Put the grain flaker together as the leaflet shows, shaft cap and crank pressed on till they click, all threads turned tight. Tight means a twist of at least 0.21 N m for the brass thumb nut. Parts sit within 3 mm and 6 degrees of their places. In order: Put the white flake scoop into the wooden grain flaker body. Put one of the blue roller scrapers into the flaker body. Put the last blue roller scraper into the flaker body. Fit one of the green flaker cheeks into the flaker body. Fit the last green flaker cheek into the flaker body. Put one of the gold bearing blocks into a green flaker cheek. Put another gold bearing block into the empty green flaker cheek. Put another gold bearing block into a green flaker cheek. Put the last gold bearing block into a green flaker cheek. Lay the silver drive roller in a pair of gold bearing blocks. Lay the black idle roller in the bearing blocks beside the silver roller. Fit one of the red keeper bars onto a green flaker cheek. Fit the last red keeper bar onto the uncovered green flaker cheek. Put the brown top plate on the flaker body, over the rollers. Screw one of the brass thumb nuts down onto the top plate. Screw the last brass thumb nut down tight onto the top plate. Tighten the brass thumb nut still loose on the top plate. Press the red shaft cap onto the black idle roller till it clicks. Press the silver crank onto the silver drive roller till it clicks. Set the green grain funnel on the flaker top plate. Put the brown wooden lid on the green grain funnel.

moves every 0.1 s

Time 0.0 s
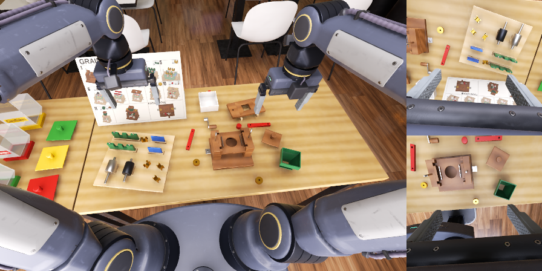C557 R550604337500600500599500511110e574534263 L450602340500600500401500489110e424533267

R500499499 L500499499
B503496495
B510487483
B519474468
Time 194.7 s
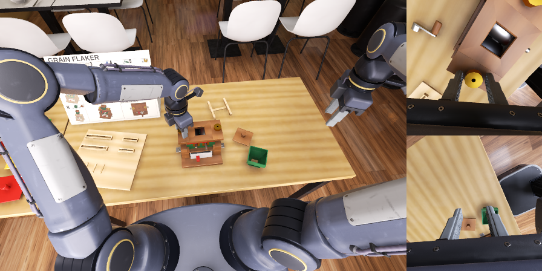C557 R591612336500600499471499404040e575534262 L477649348501600499557499418038e426551303

L499499500500476500500e553473476
L498499499500474500500e555479478
L498499499500472500500e557485479
L498499499500471501500e557491480
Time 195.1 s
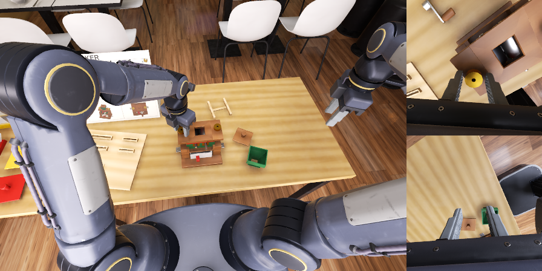C557 R591612336500600499471499404040e575534262 L477649348501600500586499449038e449541293

L498499500501477501500e545497485
L499499500501489500500
hold
L498500499
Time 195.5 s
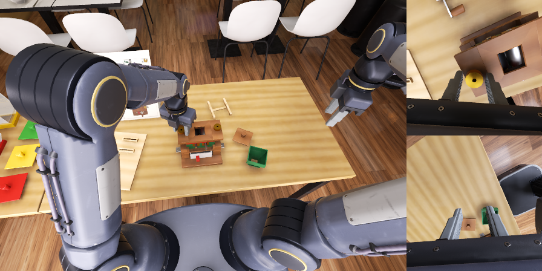C557 R591612336500600499471499404040e575534262 L477649348501600500593499462038e460541290

L499499499500500500462
hold
hold
hold
hold
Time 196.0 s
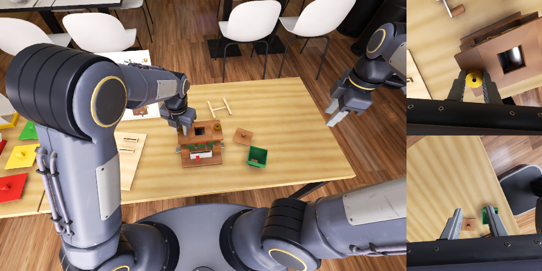C557 R591612336500600499471499404040e575534262 L477649348501600500593499462026e460541290

hold
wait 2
L499499499500523500500e503501499
L499499499500546500500
L499499499501557500500
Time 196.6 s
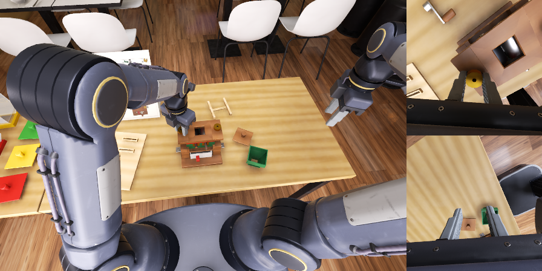C557 R591612336500600499471499404040e575534262 L477649348501600500576499435026e459541290

L499499499501556500500
L499499499501557500500
L499499499501556500500
L499500499501557500500
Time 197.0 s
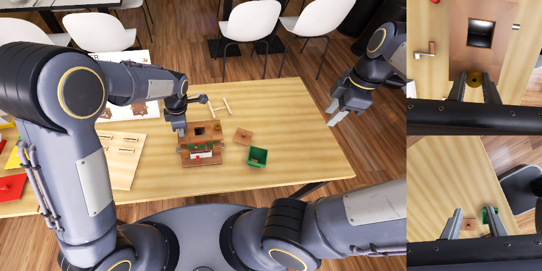C557 R591612336500600499471499404040e575534262 L477649348501600500514500401026e451541292

L499500499501556500500
L499499499501557500500
L499499498501556500500
L499499498501557500500
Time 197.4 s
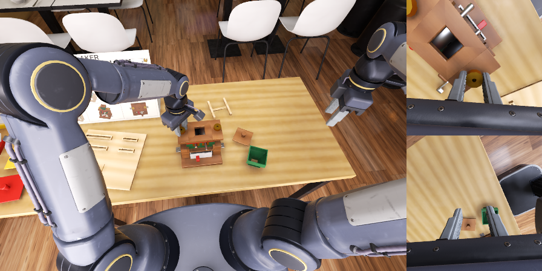C557 R591612336500600499471499404040e575534262 L477649348500600500430500429026e444542295

L499499498501556500500
L499499498501556500500
L499500498501556499500
L499499498500556499500
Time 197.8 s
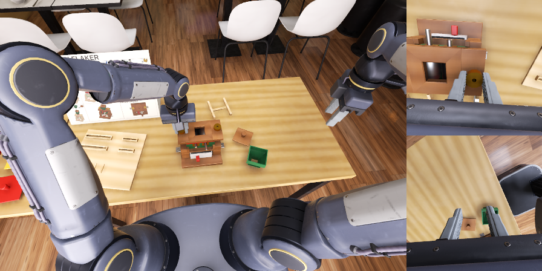C557 R591612336500600499471499404040e575534262 L477649348500600500400500502026e437544297

L499499498500557500500
L499499498500557500500e481509508
L498499498500557500500
L498500498500556500500
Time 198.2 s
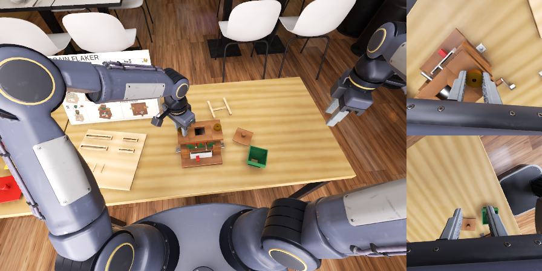C557 R591612336500600499471499404040e575534262 L477649348501600500434500575026e430548301

L498500498501557500500
L498499498501557500500
L498499498501556500500
L498499499501556500500
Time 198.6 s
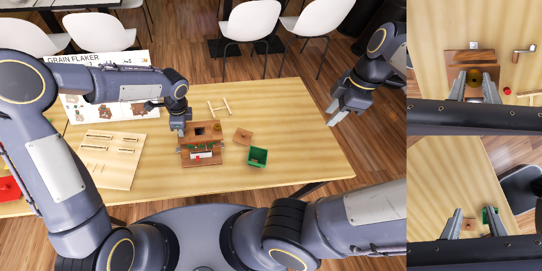C557 R591612336500600499471499404040e575534262 L477649348501600500500500600026e425552303

L498499499501556501500
L498499499501556500500
L498499499501557500500
L498499499501557500500
